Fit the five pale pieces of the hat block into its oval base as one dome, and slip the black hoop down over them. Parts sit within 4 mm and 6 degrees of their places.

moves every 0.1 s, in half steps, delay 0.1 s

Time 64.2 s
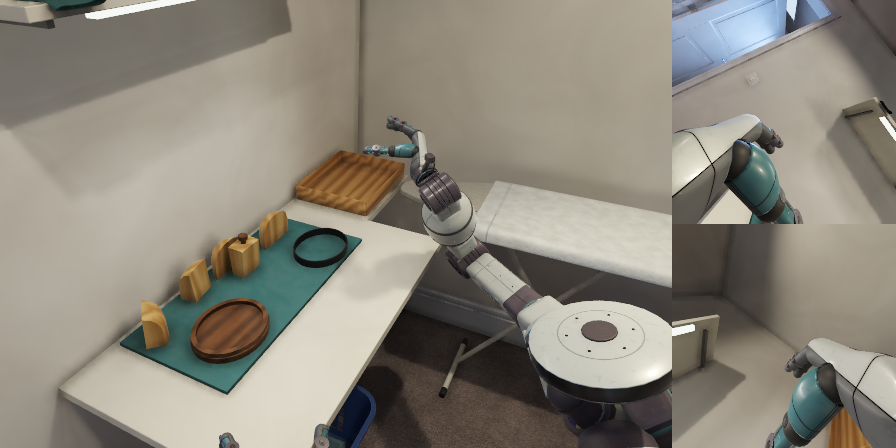C531 R526628583413489549550475583119t521486652i530630654m506630655e601732590 L474665371477482596596513525119t521513652i530370654m506370654e546788317

hold
B501502498
B504506492
B509511485
B513516477
B517522470
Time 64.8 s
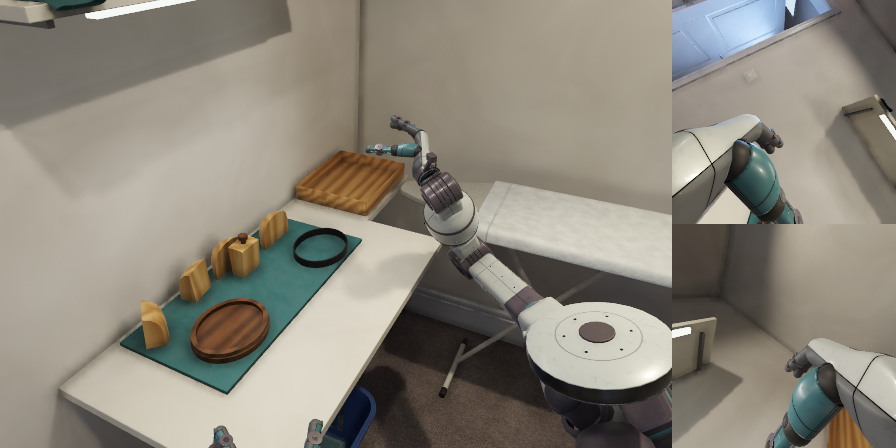C531 R529628585415489551552475581119t521486652i530630654m506630655e603732589 L470665375480482596597513522119t521513652i530370654m506370654e542788318

B521526463
B524530459
B526532455
B528534452
B529535450
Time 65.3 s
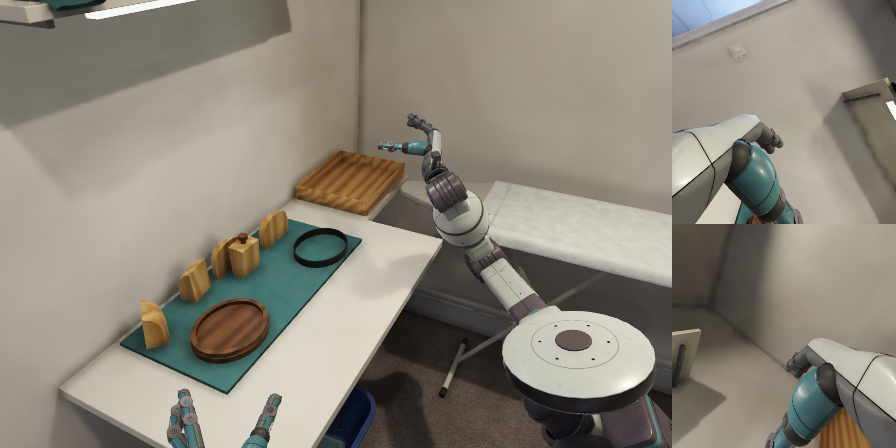C531 R540628590423489563564475573119t521486652i530630654m506630655e614732584 L451665391495482598599513508119t521513652i530370654m506370654e516788324

B529535450
B528535450
B527533452
B525531456
B523528461
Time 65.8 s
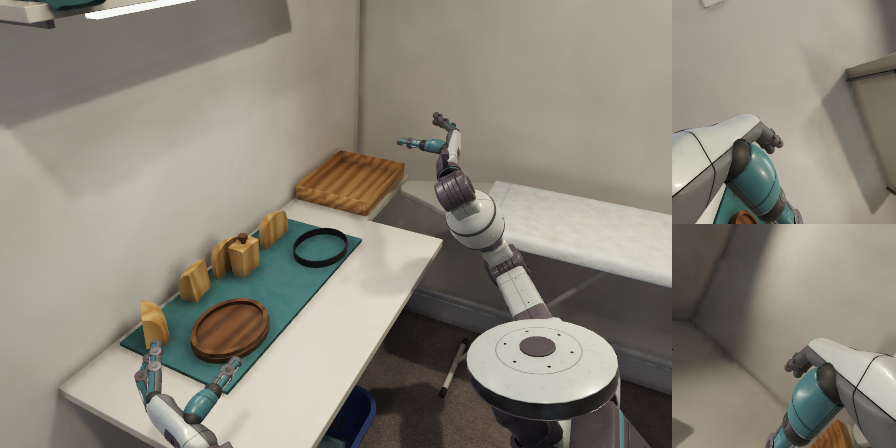C531 R556628595436489576576475560119t521486652i530630654m506630655e628732575 L432665415513482598599513489119t521513652i530370654m506370654e483788338

B519524466
B516519473
B511514480
B507509487
hold
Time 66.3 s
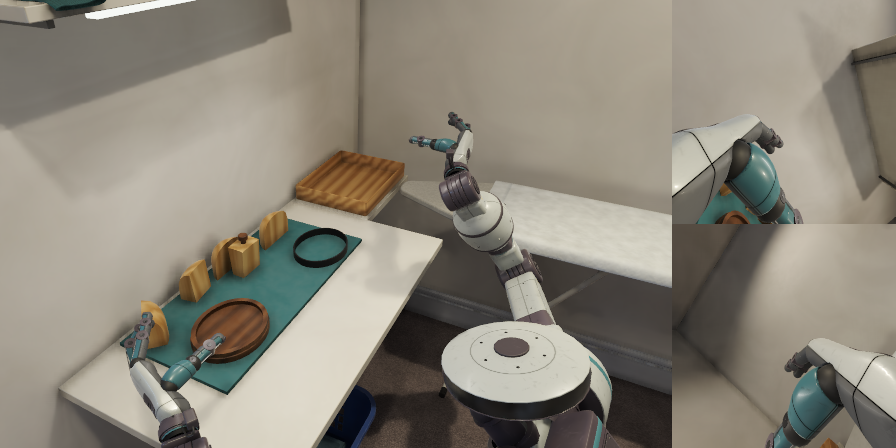C531 R565628596445489583582475551119t521486652i530630654m506630655e635732568 L422665431523482596597513479119t521513652i530370654m506370654e464788349

hold
hold
hold
hold
hold
R502494500e482506501 L502494500
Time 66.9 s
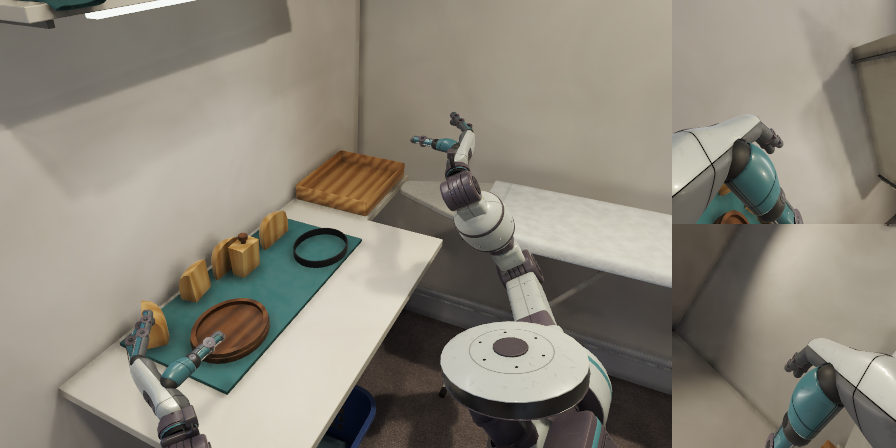C531 R566628596445489583582475551119t521486652i530630654m506630655e636732568 L423665431523482596597513479119t521513652i530370654m506370654e462788350

R502486500e458514501 L502484500e502482486
R502476500e445514499 L502476498e505470479
R502468498e444504495 L501468496e509462478
R504462497e448494492 L502460498e511456482
R504454499e446486488 L502452500e510448484
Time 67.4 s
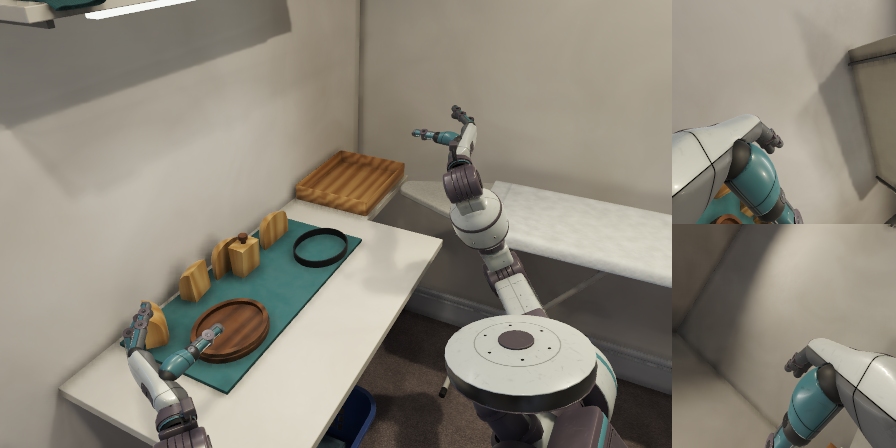C531 R567621596445489583582474551119t521486652i530630654m506630655e626734568 L423659431524482596597513479119t521513652i530370654m506370654e463782347

R502448500e441480487 L502446500500500500500e508442485
R500446500500500502500e447474486 L502446500e508442487
R500450498e459472484 L500450500e508446489
R502456500e469474485 L500456500e511452490
R500458502e471474484 L500458500e511454490
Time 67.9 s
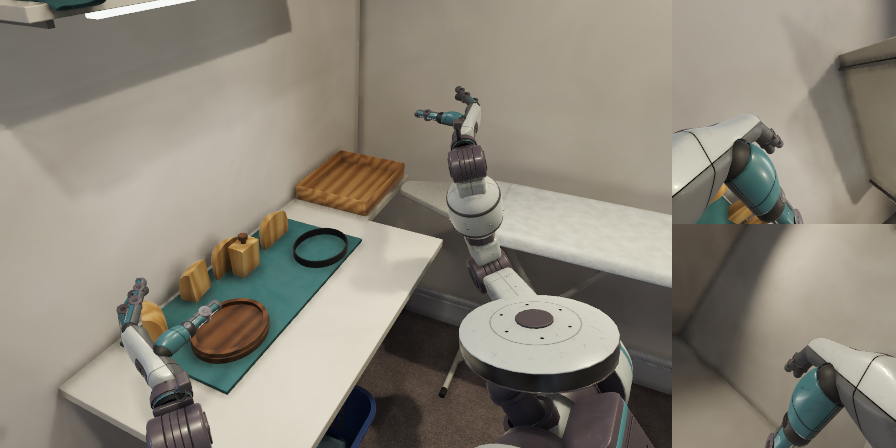C531 R567607595445489583582475551119t521486652i530630654m506630655e612728564 L423644431524482595597513478119t521513652i530370654m506370654e465767343

R498458502e471472484 L500458500e511454492
R498456500e471470484 L500456500e509452493
R500460498e475472484 L500458500e511456492
R500460500e475472484 L500458500e511454492
R500456500e473468484 L498458500e509454494
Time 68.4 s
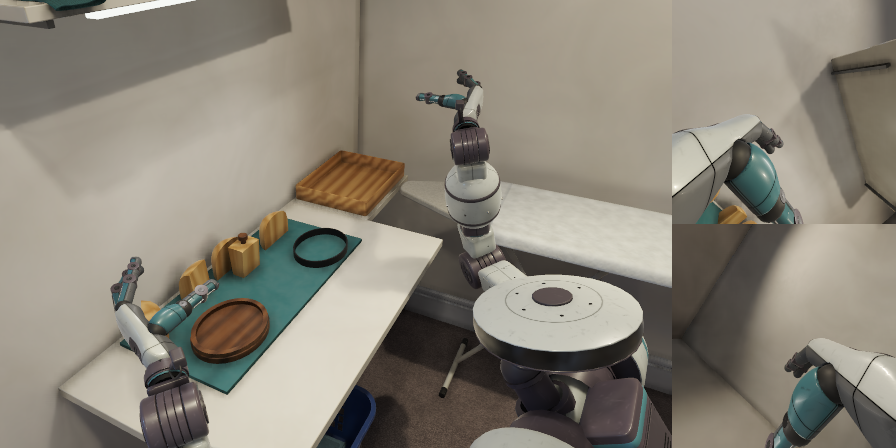C531 R567596595445489583582475551119t521486652i530630654m506630655e604720560 L424633431524482595597513478119t521513652i530370654m506370654e468754341

R500458500e475468484 L498460500e509454494
R498460500e475470484 L500460500e507454495
R498460502e475470484 L500460500e507456493
R498458502e473468484 L500458500e505456495
R500462500e475470484 L498460500e505456495
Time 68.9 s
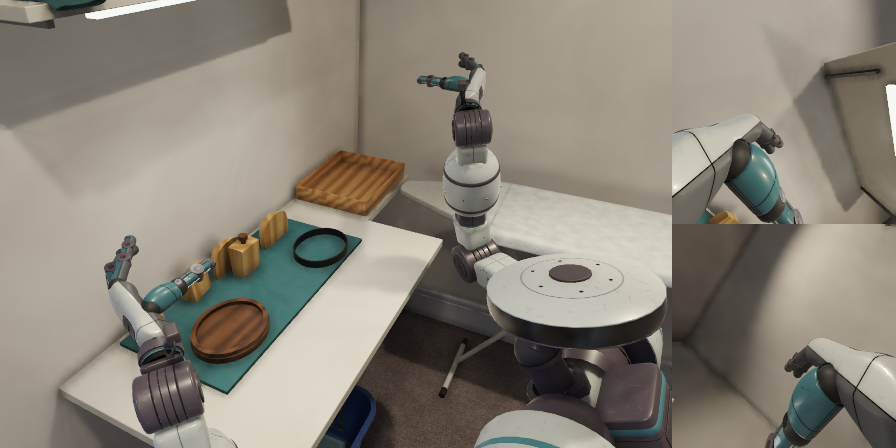C531 R567585596445489583582475551119t521486652i530630654m506630655e598711556 L423622431524482596597513478119t521513652i530370654m506370654e470742340

R500462500e475470484 L498460500e505456495
R498460500e473468482 L498460500e505456495
R498458500e471466482 L500458500e505456495
R498458500e469464481 L500458500e503456495
R500460500e471466482 L500460500e503458495
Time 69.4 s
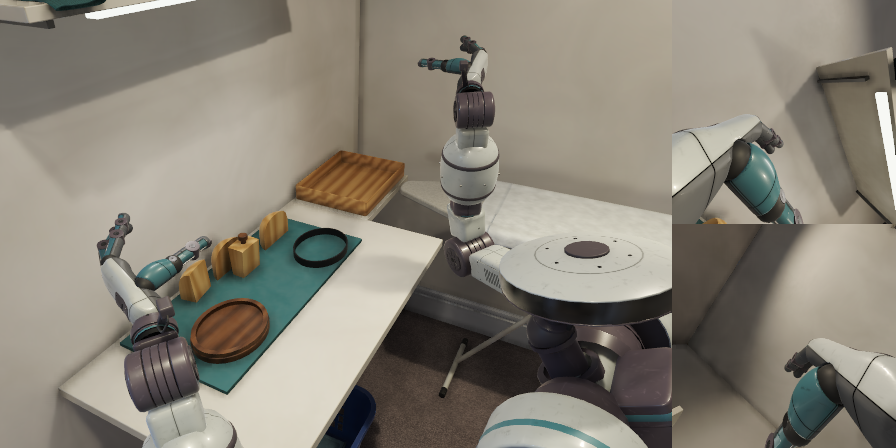C531 R567574596445489583582475551119t521486652i530630654m506630655e590702551 L423611431524482595597513478119t521514652i530370654m506370654e471730339

R500462502e471468480 L500462500e503458495
R498462502e466466479 L498460500e503458495
R498460500e462464476 L498458500e503456495
R498460500e459464474 L498462500e505456493
R498464500e461468472 L498466500e507460493
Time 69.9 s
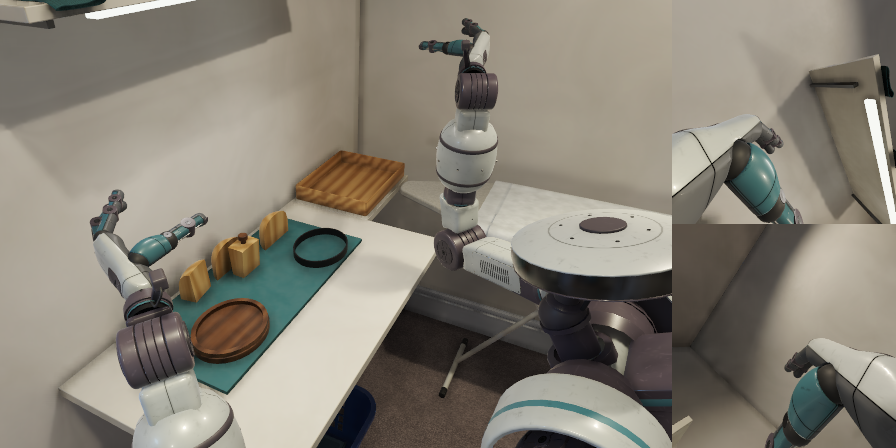C531 R567563596445489583582475551119t521486652i530630654m506630655e582693546 L423600431524482595597513478119t521513652i530370654m506370654e472718338

R498474500e463476469 L498474500e509466493
R498484502e459484470 L500482502e507476493
R496492503e459492472 L498494502e503488493
R496498503500502498500e471496482
Re485498492
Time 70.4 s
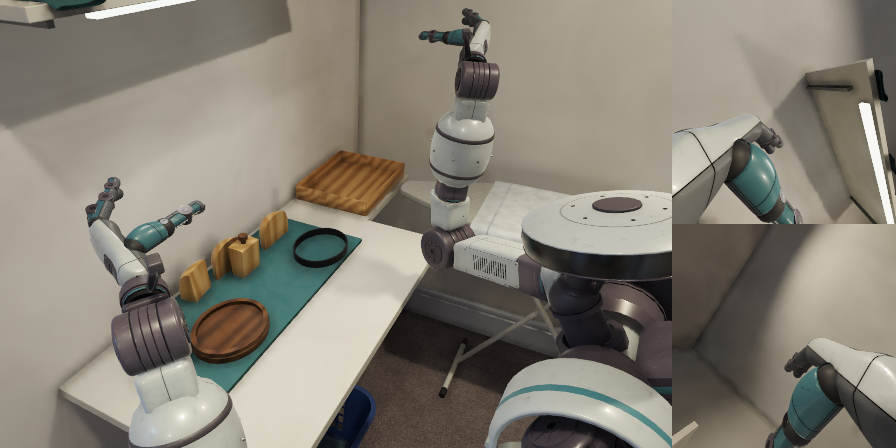C531 R566558596445489583582475551119t521486652i530630654m506630655e571687538 L422595431524482596597513479119t521513652i530370654m506370654e474711336

hold
hold
hold
R483512495496494499500t500503501i500497501m500497500
R464530491489486496500t500506501i500493501m500493500
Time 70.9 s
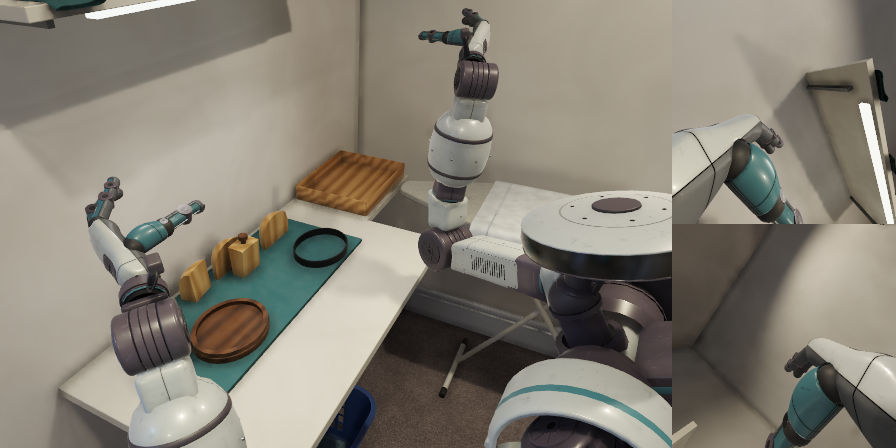C531 R566558596445490583582474551119t521486652i530630654m506630655e569687537 L423595431524482596597513479119t521513652i530370654m506370654e473710336

R441548487485478492500t500510501i500490501m500490500
R427560485482474489500t500511501i500490500m500489500e482518478
R421568484479472485500t500511500i500491500m500489500
R421568484479470483500t500511500i500490500m500489500
R419568484479468483500t500510500i500489500m500489500
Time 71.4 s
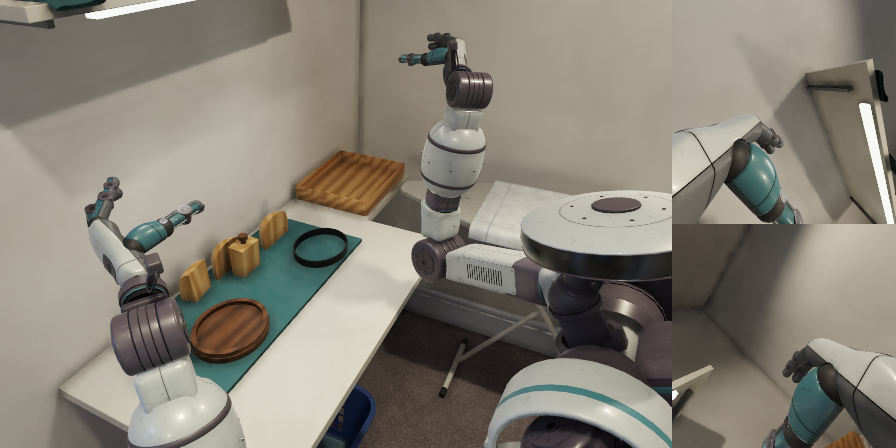C531 R548574592428508569566477571093t522502654i530615655m506615654e564692531 L422595431524482596597513479119t521513652i530370654m506370654e473710336

R419568484481470483500t500510500i500489500m500489500
R418568482483470480500t500511500i500490500m500489500e489516481
R419568484483470480500t500510500i500496500m500495500e492516485
R419568486484470478500t500502500i500496500m500495500
R417568487486470478500t500502500i500496500m500496500
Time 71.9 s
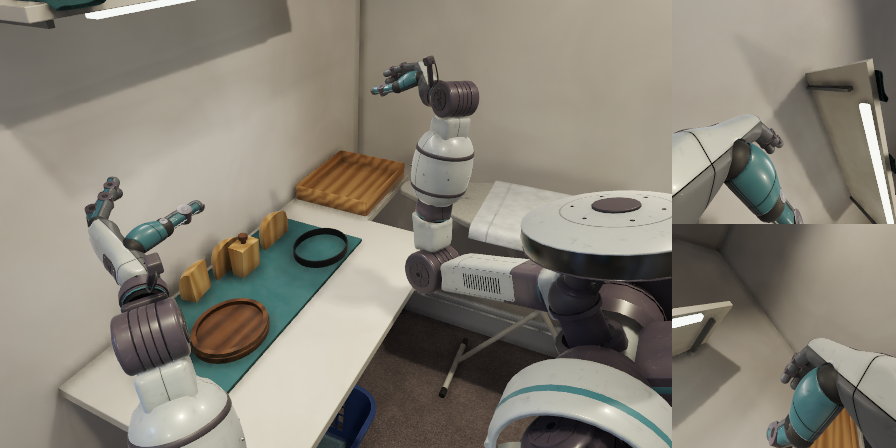C531 R525594587416530544540481590064t522517654i530601655m506601655e560697525 L422595431524482596597513479119t521514652i530370654m506370654e473710336

R417566485488470478500t500500499i500498500m500499500
R417568485488470478500t500510499i500494499m500497499
R417568485490470477500t500501500i500499500m500499500
R415568487492470477500t500503500i500497500m500498500
R413568487494470475500t500497500i500502500m500500501
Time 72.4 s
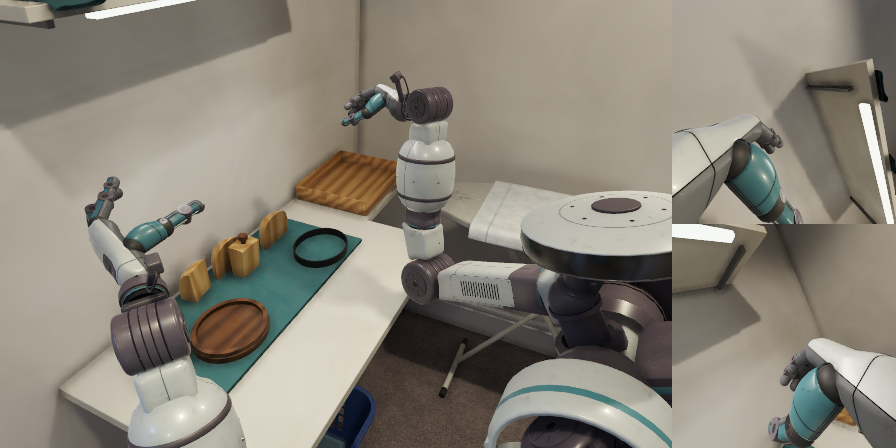C531 R502613581416552517511485598055t522521653i530596655m506597654e557701520 L422595431524482596597513479119t521514652i530370654m506370654e473710336

R415568485496470474500
R415568485496470476500m500501500e516504512
R413568485498470476500e528502524
R415568487500472476500e517496516
R413570485500472476500
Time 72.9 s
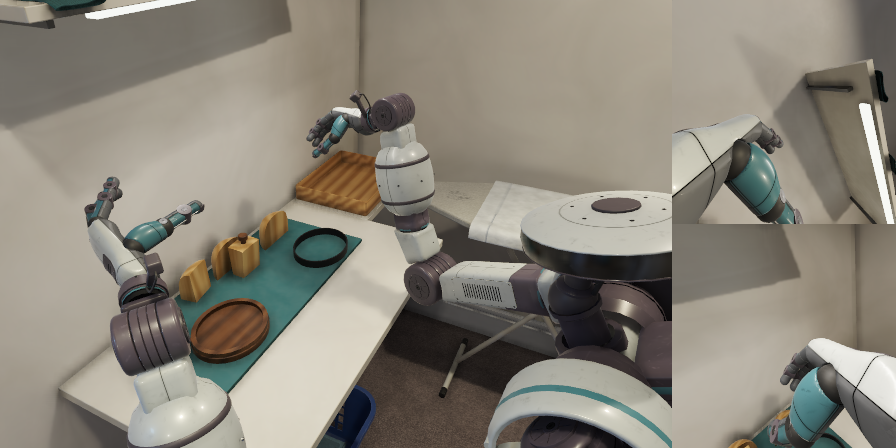C531 R479633576429571493480490598058t521519653i530597654m506597655e559702521 L422595431524482596597513479119t521514652i530370654m506370654e473710336

R410568484503470477500
R408570482504470477500
R410570484506470477500
R410570484508472476500
R412570483511472478500
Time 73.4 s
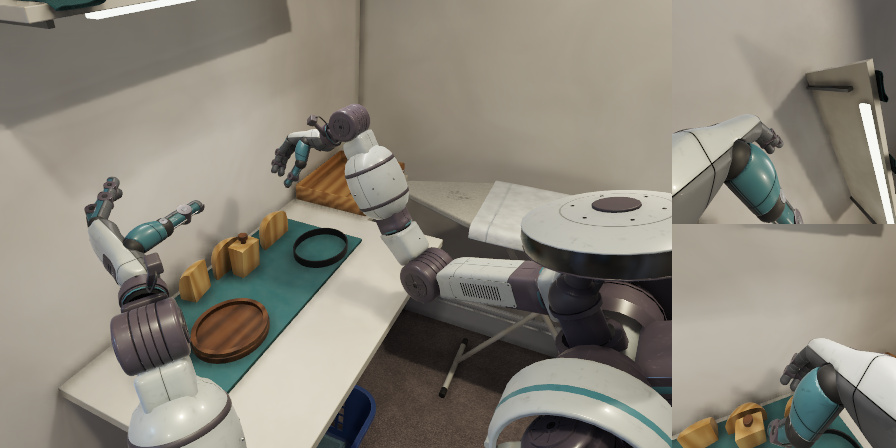C531 R457653571452585479453495588058t521519653i530597654m506597655e556699520 L422595431524482596597513479119t521514652i530370654m506370654e474710336

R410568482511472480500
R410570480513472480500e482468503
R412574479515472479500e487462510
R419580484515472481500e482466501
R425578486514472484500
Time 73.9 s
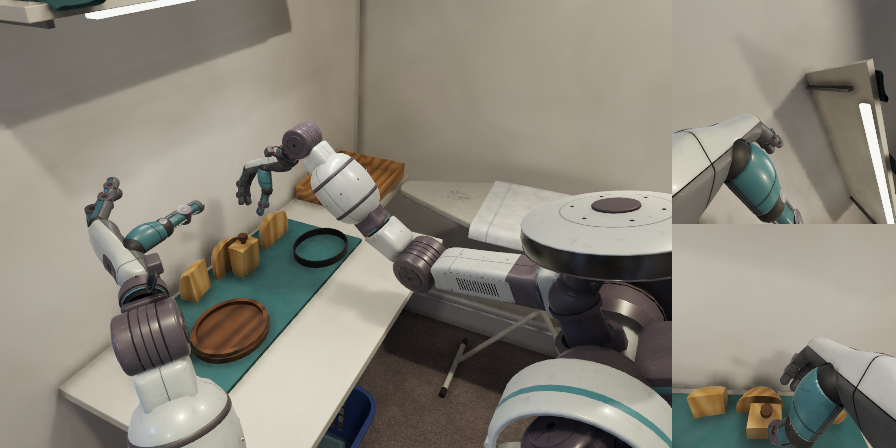C531 R434673565477595479430499572058t521519653i530597654m506598655e551690520 L422595431524482596597513479119t521513652i530370654m506370654e473710336

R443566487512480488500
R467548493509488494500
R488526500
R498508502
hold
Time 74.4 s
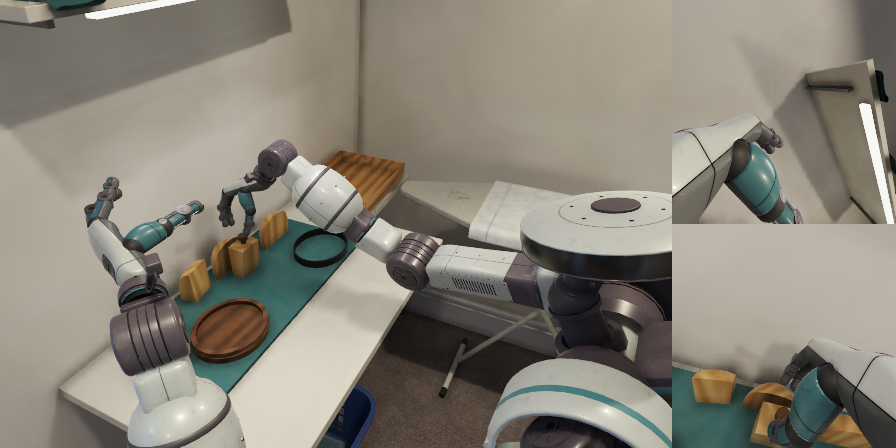C531 R425686563488598484421500561058t521519653i530597654m506598655e546686517 L422595431524482596597513479119t521514652i530370654m506370654e473710336

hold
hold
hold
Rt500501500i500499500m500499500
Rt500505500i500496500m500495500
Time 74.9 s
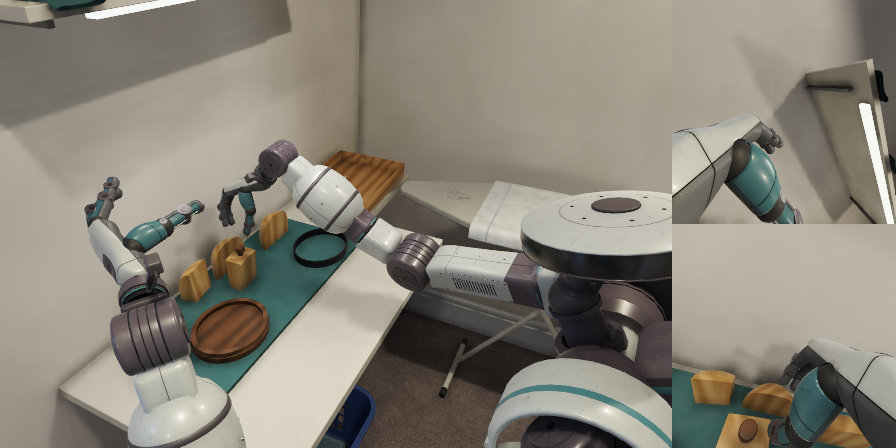C531 R425686563487598484421500561058t521519653i530597654m506598655e546686517 L422595431524482596597513479119t521513652i530370654m506370654e473710336

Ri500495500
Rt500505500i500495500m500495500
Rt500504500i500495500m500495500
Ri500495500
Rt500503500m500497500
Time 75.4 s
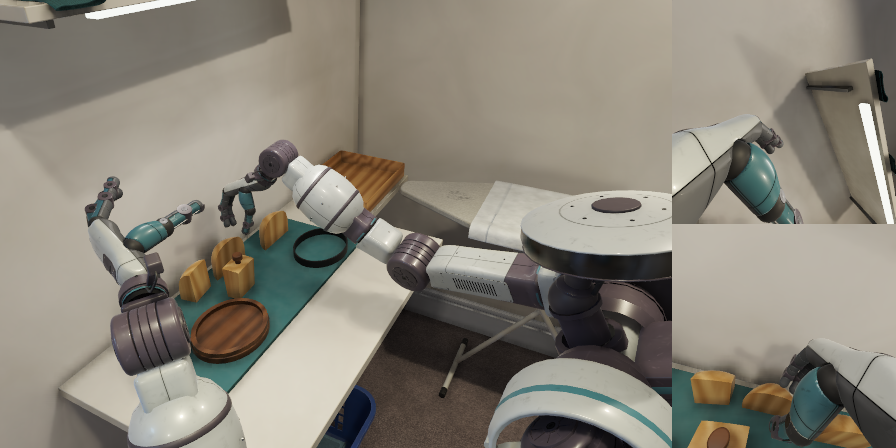C531 R425686563487598484421500562045t522525653i530590654m506590654e546686517 L422595431524482596597513479119t521514652i530370654m506370654e473710336

hold
Rt500499500
Rt500499500
Rt500506499i500496499m500498499
R502504486500496500500t499500500i500501500m499500500
R505508467500494500500t500501500i501500500m500499500
R508518450502492500500i500502501m500501501
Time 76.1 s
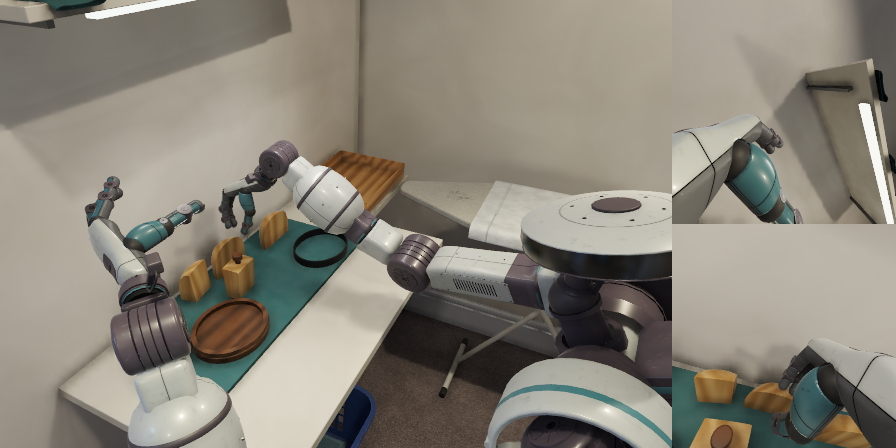C531 R425687561487598484420500560038t521529653i530587654m506588654e546687517 L422595431524482596597513479119t521514652i530370654m506370654e473710336

R509522442502490500500e523534506
R507532454500490498500e527526514
R505538479
R501536496
R498522500
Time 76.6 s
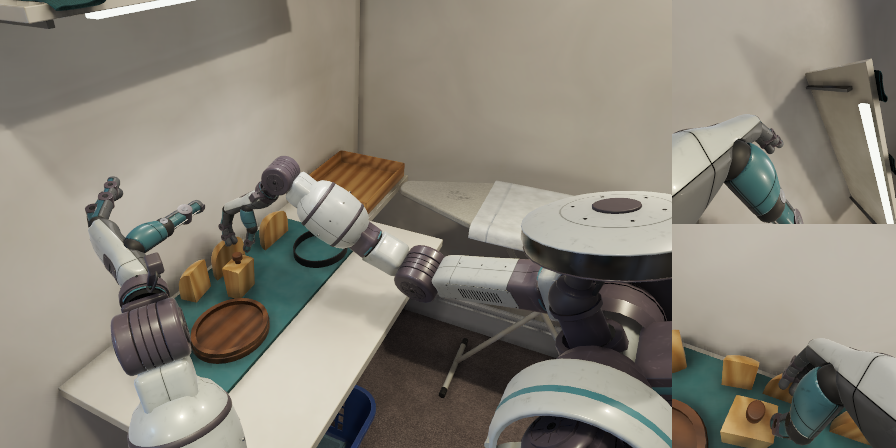C531 R427695551489598484416500555040t522528653i530588655m506588655e551696517 L423595431524482596597513479119t521514652i530370654m506370654e473710336

hold
hold
hold
hold
R516494514506498497500 L496510511494504501500t500499500i500501500m500501500
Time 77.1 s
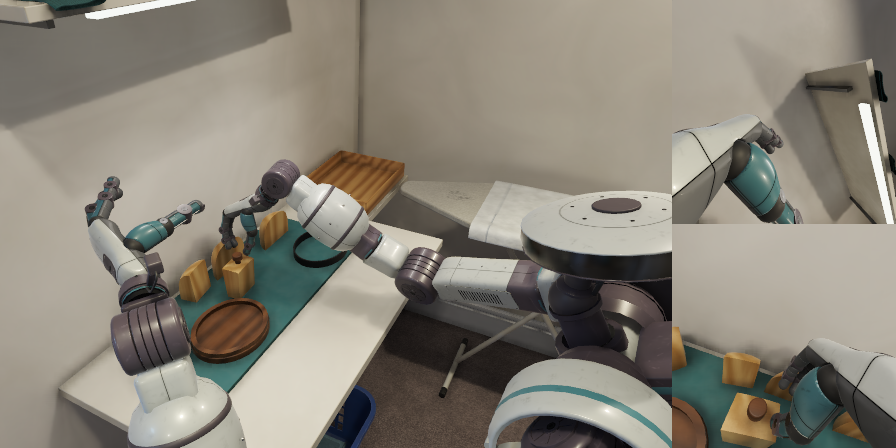C531 R427696551489598484416500555040t522528653i530588655m506588655e551697517 L423595431524482596597513479119t521513652i530370654m506370654e473710336

R533484529513498492500 L492520524486510502500t500496501i500504501m500504500
R554474546520496487500 L488530538479516505500t500493501i500507501m500508500
R568468558526496484500 L485536547473520508500t500492501i500509501m500510500
R575464565527496482500 L482540551469520509500t500493500i500505500m500511500
R575464565529496481500 L482542553469520511500t500495500i500504500m500505500
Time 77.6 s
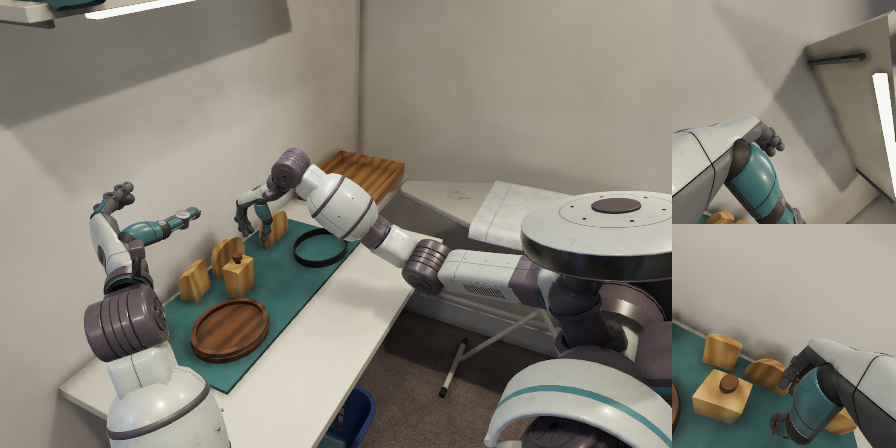C531 R440691562499600500415499553040t522528653i530588655m506588655e557695524 L420603440536500593592513464106t522505653i530380655m506379654e470705335

R575464565529496481500 L482544553470520513500t500495500i500504500m500504500
R575468563529496481500 L482542553470520513500t500499500i500501500m500501500
R575466565527494482500 L482540553472520515500t500494501i500502500m500503500
R577466565528494483500e556480544 L484542555472522517500t500498500i500500499m500501500
R577468565530496483500e559480543 L484542555473522518500t500497500i500501500
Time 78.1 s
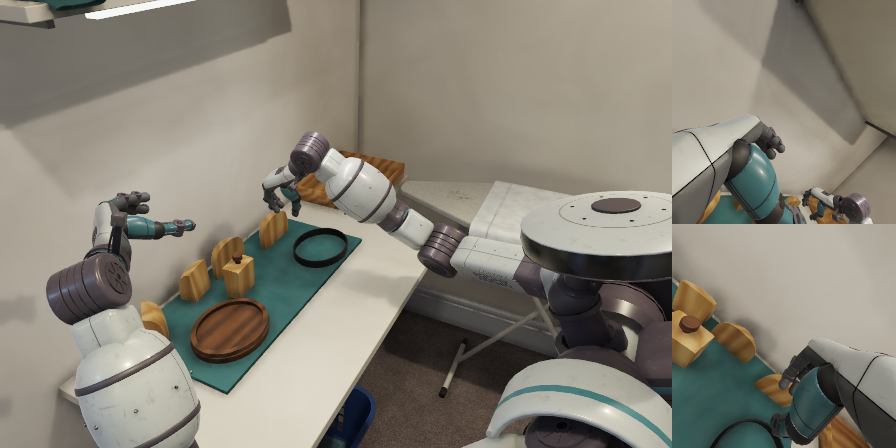C531 R460681581515595527412500548040t522528653i530588655m506588655e568690535 L416616454552528580582511443095t522499654i530383655m506385654e463692342

R577472565530496483500e561484541 L484540555475520518500t500494500i500503500m500502500
R577478567530496483500 L484542555475518520500t500501500i500501500m500499500
R575484565528496483500 L485542557475520522500m500499500
R556500550520498489500 L485540557475520522500m500499500
R535514531513498494500 L487542557477520522500
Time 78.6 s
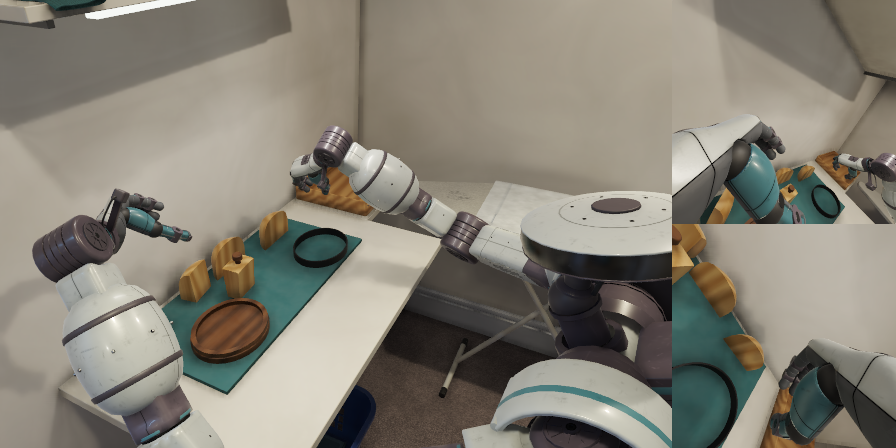C531 R481674599526581552411500545040t522528653i530588655m506588655e585686546 L413628468559555559566509426093t522498653i530385654m506385654e459679356

R516516514 L486544555479520523500t500501500
L484544555480520525500
L487542557482520527500
L489542556482520527500
L489542556482520529500
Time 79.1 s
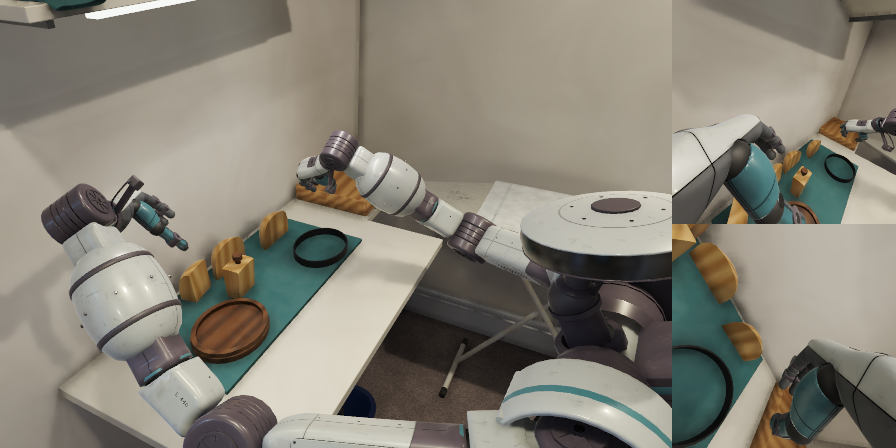C531 R484677602527579555410500544040t522528653i530588655m506588655e591688547 L409641483554576535548507413094t522499653i530385654m506385654e458665372

L489542556484520529500
L491544556486520528500
L491546556487520530500
L490544554489520532500
L490544554491520532500
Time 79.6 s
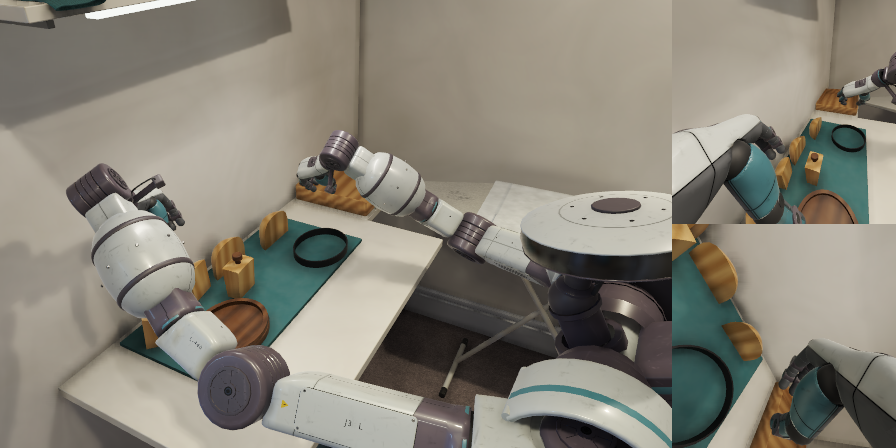C531 R484677602527579555410500544040t522528653i530588655m506588655e591688547 L406654497537592515528504404094t522499653i530385654m506385654e461654389

L490544554491520532500
L493546556493522532500
L493544556495522531500
L492548554495520531500
L492546552497520533500
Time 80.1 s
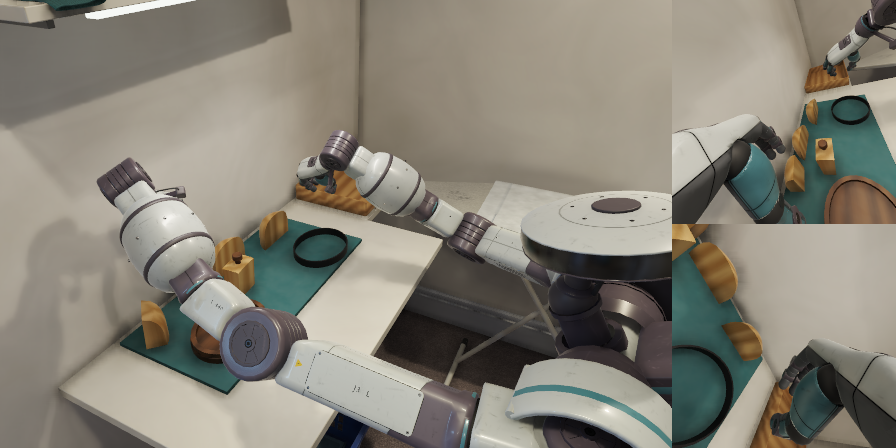C531 R484677602527579555410500544040t522528653i530588655m506588655e591688547 L402667511511599503507502400094t522499653i530385654m506385654e467647405

L492548552497520533500
R500500500 L490548550499522533500
L492550550501522532500
L493552548503522532500
L493554546505520532500
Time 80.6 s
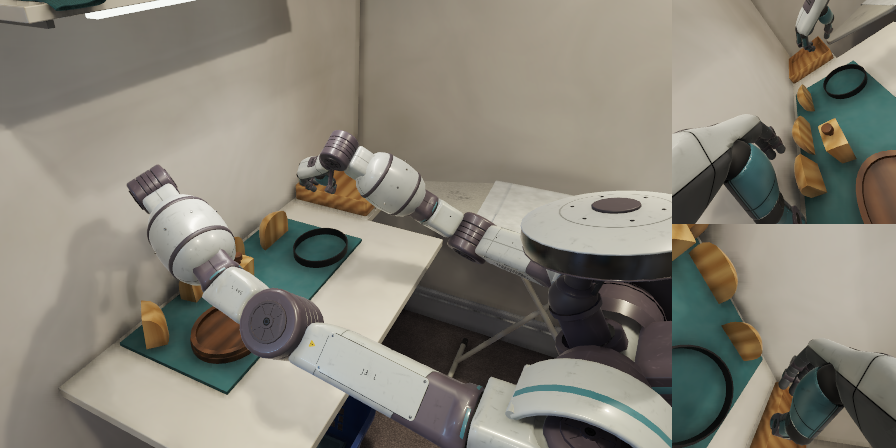C531 R485677602527579555410500544040t522528653i530588655m506588655e591688547 L399680524482598502487500401094t522499653i530385654m506385654e474647416

L493556544507520531500
L494558539507520531500
L494550529506516523500e499536496
L497538517504510514500
L499520506
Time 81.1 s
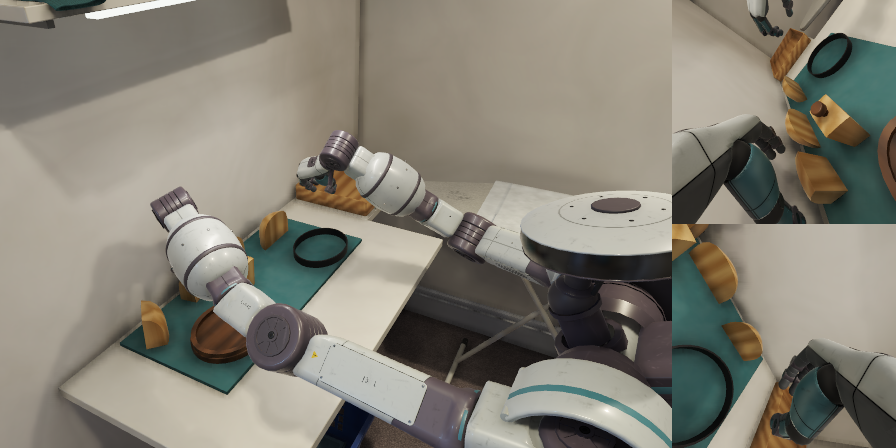C531 R484677602527579555410500544040t522528653i530588655m506588655e591688547 L396694535460591512470499404094t522499653i530385654m506385654e475658418

hold
L500498500500500500500
hold
L500504500t500499500i500503500m500502500
L505524505t499500500i500501500m500501500
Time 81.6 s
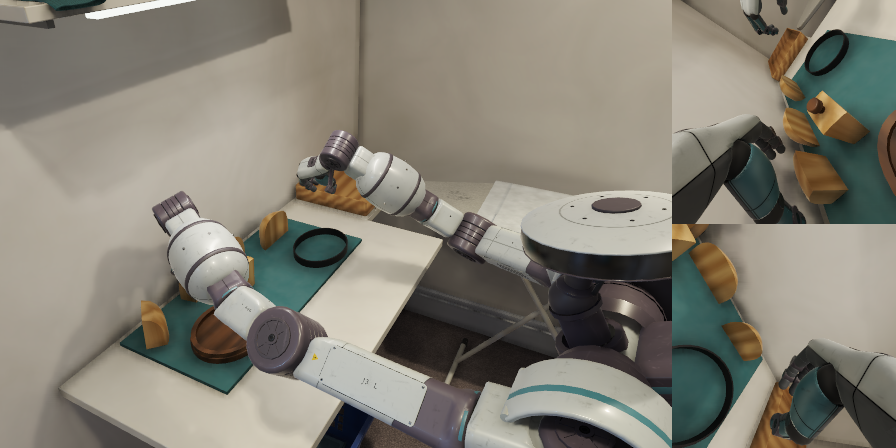C531 R484677602527579555410500544040t522528653i530588655m506588655e591688547 L396695535459590513469499405094t522499653i530385654m506385654e475659417

L507546509t500493501i500505501m500502500
L507562509t500499500i500502500
L503562504i500501500m500501500
L500556500t500495500i500505500m500503500
L500544500t500501500i500499500m500501500
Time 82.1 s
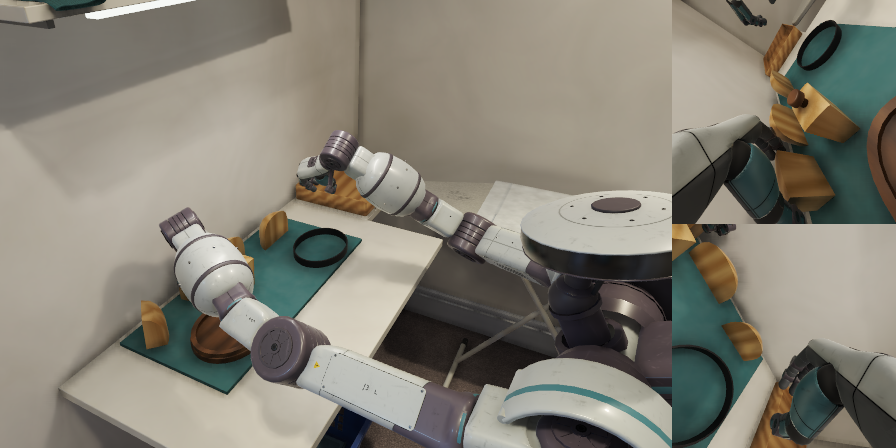C531 R484677602527579555410500544040t522528653i530588655m506588655e591688547 L398709536459590513469499405089t521497654i530388655m506387654e476666418

L500530500t500500499i500501500
L500520500t500502499i500498500
L500512500i500499500
hold
hold
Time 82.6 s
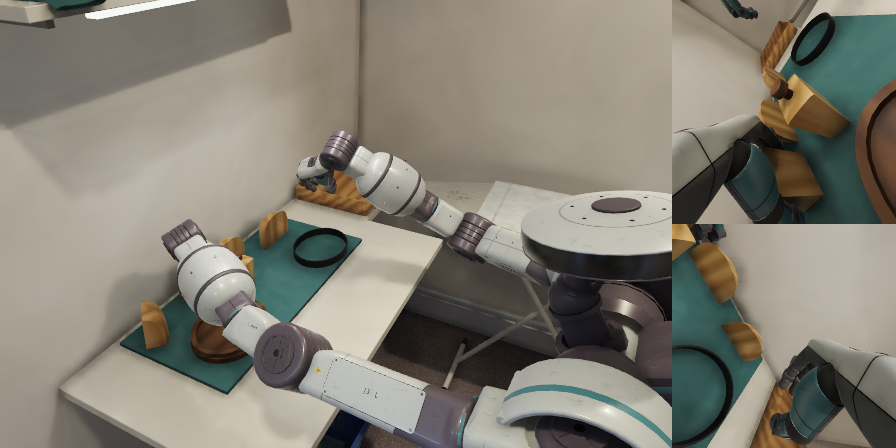C531 R484677602527579555410500544040t522528653i530588655m506588655e591688547 L398715536459590513469499405087t521496653i530389655m506388654e477669418

hold
Lt500495500i500503500m500504500
Lt500491500i500506500m500507500
Lt500489500i500509500m500510500
Lt500494500i500510500m500501500
Lt500495500i500502500m500501500
Lt501483500i500508500m500504500
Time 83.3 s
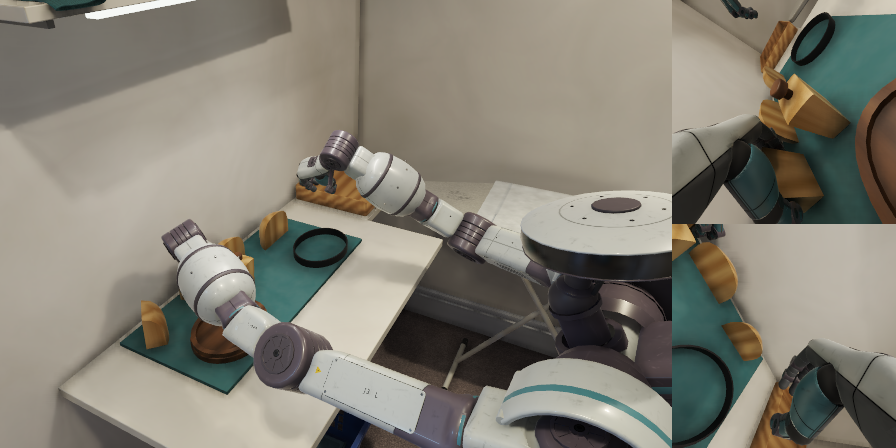C531 R484677602527579555410500544040t522528653i530588655m506588655e591688547 L398715536459590513469499405076t521490653i530395655m506393655e477669418

Lt502471497i500514499m500509499
Lt502469496i500518498m500510498
L500496500t502469496i500520498m500512498
L500488500
L502472498500502500500
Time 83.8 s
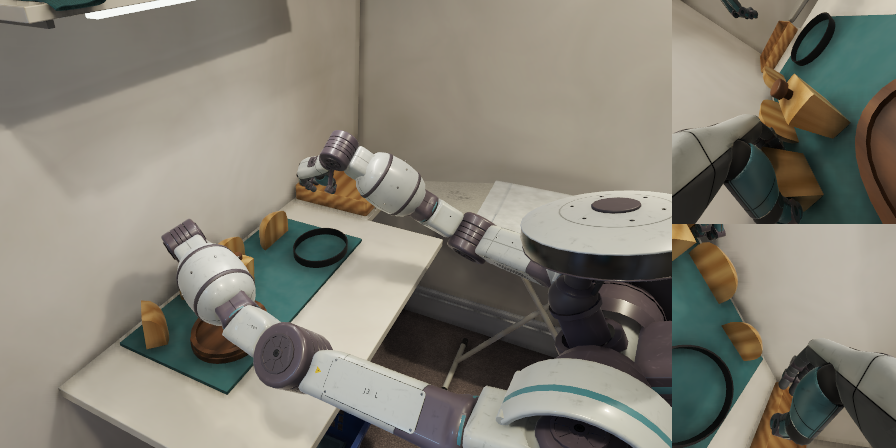C531 R484677602527579555410500544040t522528653i530588655m506588655e591688547 L398715536459590513469499405073t522487653i530394655m506394654e477669418

L503452495
L510436484500504500500
L520424471500506500500e470498448
L530432449500508498500e459514421
L543452428500508498500
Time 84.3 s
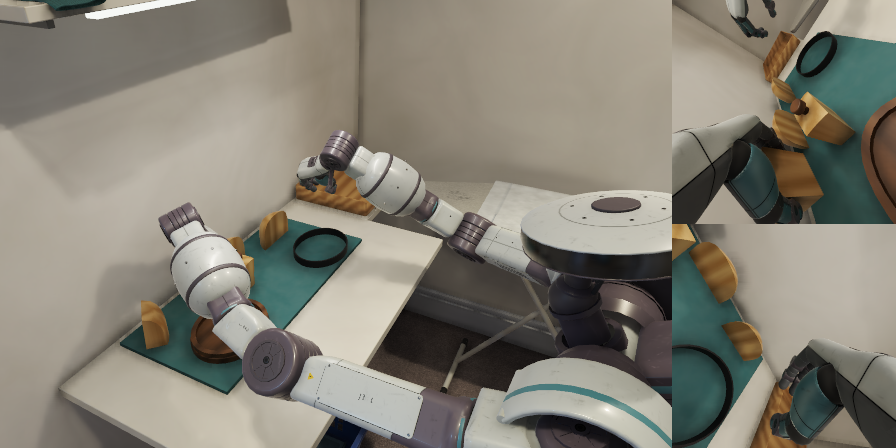C531 R484677602527579555410500544040t522528653i530588655m506588655e591688547 L401699532459590514466499406073t522488653i530394655m506394654e473668412

L553480413500510498500
L556500408500510498500
L556516408500510498500
L557528412500510498500
L547536428500508498500
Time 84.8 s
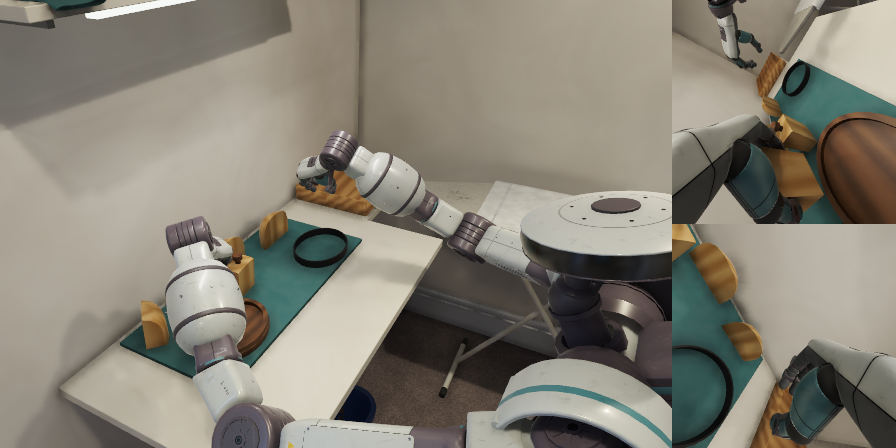C531 R484677602527579555410500544040t522528653i530588655m506588655e591688547 L415697509460590518458500409073t522488653i530394655m506394654e464681384

L531540453499506496500e499532443
L515532477
L505516493
L502504500
hold
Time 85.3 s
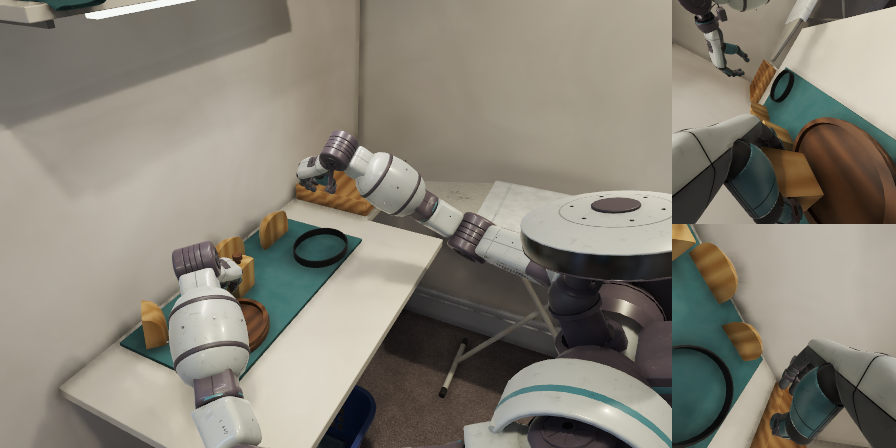C531 R484677602527579555410500544040t522528653i530588655m506588655e591688547 L420704501462590519455500411073t522488653i530394655m506394654e464690370

hold
L500506500498500502500
L498514502497500505500
L500520502
L500520500
L498518500
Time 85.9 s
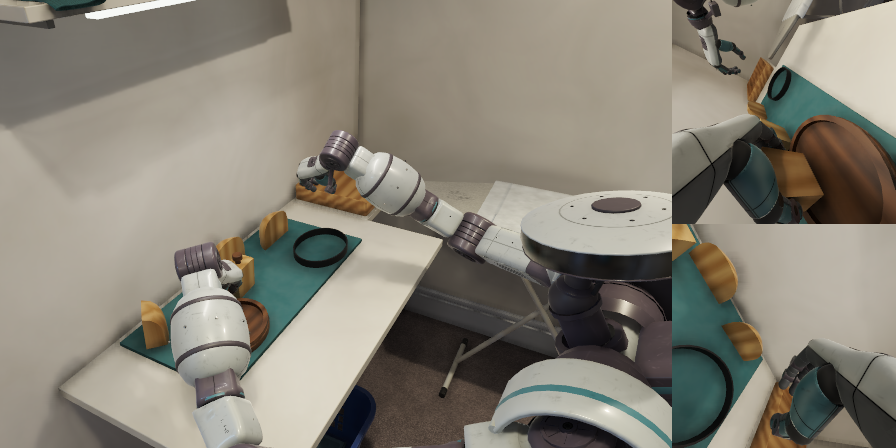C531 R484677602527579555410500544040t522528653i530588655m506588655e591688547 L420706501460590518455498411073t522488653i530394655m506394654e464690371

L498514500
L498510502
L500506502
L500502500
hold
